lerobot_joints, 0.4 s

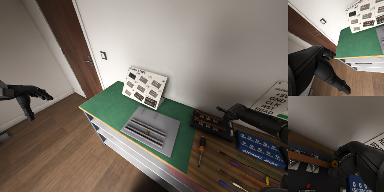R joints 57 76 -84 70 51 -45 76, 473 -639 81, 0 0 -100, 53 -85 0, 24, tips 12 20 105, 21 57 105, 5 58 106, -8 35 50, -18 34 45. L joints 157 84 -130 127 86 -80 42, 424 331 405, 0 0 -100, -100 0 0, 81, tips 13 10 103, 18 -89 104, 3 -90 105, -11 -90 102, -24 -88 86. Torso joints 836. Base. Camera 136 -12 664, 75 -10 -65, -13 -99 0
{"right_j1.pos": 57.1, "right_j2.pos": 76.1, "right_j3.pos": -84.4, "right_j4.pos": 69.6, "right_j5.pos": 50.9, "right_j6.pos": -45.2, "right_j7.pos": 76.0, "right_grip.pos": 30, "right_thumb_x.pos": 11.9, "right_thumb_y.pos": 20.3, "right_thumb_z.pos": 104.6, "right_index_x.pos": 20.6, "right_index_y.pos": 56.8, "right_index_z.pos": 105.5, "right_middle_x.pos": 4.9, "right_middle_y.pos": 57.7, "right_middle_z.pos": 105.7, "right_ring_x.pos": -8.0, "right_ring_y.pos": 34.7, "right_ring_z.pos": 49.9, "right_little_x.pos": -18.3, "right_little_y.pos": 33.8, "right_little_z.pos": 45.4, "left_j1.pos": 156.5, "left_j2.pos": 84.5, "left_j3.pos": -130.1, "left_j4.pos": 126.9, "left_j5.pos": 85.8, "left_j6.pos": -79.8, "left_j7.pos": 41.9, "left_grip.pos": 100, "left_thumb_x.pos": 12.6, "left_thumb_y.pos": 10.4, "left_thumb_z.pos": 103.3, "left_index_x.pos": 17.7, "left_index_y.pos": -89.0, "left_index_z.pos": 104.3, "left_middle_x.pos": 3.3, "left_middle_y.pos": -89.5, "left_middle_z.pos": 105.3, "left_ring_x.pos": -10.5, "left_ring_y.pos": -90.1, "left_ring_z.pos": 102.1, "left_little_x.pos": -23.7, "left_little_y.pos": -87.9, "left_little_z.pos": 85.7, "t1.pos": 836.4, "forward.pos": 0.0, "left.pos": 0.0, "turn_left.pos": 0.0}

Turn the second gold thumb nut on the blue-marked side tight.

{"right_j1.pos": 50.9, "right_j2.pos": 78.3, "right_j3.pos": -79.4, "right_j4.pos": 59.7, "right_j5.pos": 106.0, "right_j6.pos": -25.7, "right_j7.pos": -11.1, "right_grip.pos": 31, "right_thumb_x.pos": 12.3, "right_thumb_y.pos": 20.0, "right_thumb_z.pos": 104.6, "right_index_x.pos": 19.6, "right_index_y.pos": 57.9, "right_index_z.pos": 105.4, "right_middle_x.pos": 4.9, "right_middle_y.pos": 57.5, "right_middle_z.pos": 105.7, "right_ring_x.pos": -8.0, "right_ring_y.pos": 34.3, "right_ring_z.pos": 53.7, "right_little_x.pos": -18.2, "right_little_y.pos": 32.5, "right_little_z.pos": 49.6, "left_j1.pos": 156.5, "left_j2.pos": 84.4, "left_j3.pos": -130.2, "left_j4.pos": 126.9, "left_j5.pos": 85.7, "left_j6.pos": -79.8, "left_j7.pos": 41.9, "left_grip.pos": 100, "left_thumb_x.pos": 12.6, "left_thumb_y.pos": 10.4, "left_thumb_z.pos": 103.3, "left_index_x.pos": 17.7, "left_index_y.pos": -89.0, "left_index_z.pos": 104.3, "left_middle_x.pos": 3.3, "left_middle_y.pos": -89.5, "left_middle_z.pos": 105.3, "left_ring_x.pos": -10.5, "left_ring_y.pos": -90.1, "left_ring_z.pos": 102.1, "left_little_x.pos": -23.7, "left_little_y.pos": -87.9, "left_little_z.pos": 85.7, "t1.pos": 836.4, "forward.pos": 0.0, "left.pos": -0.1, "turn_left.pos": 0.0}
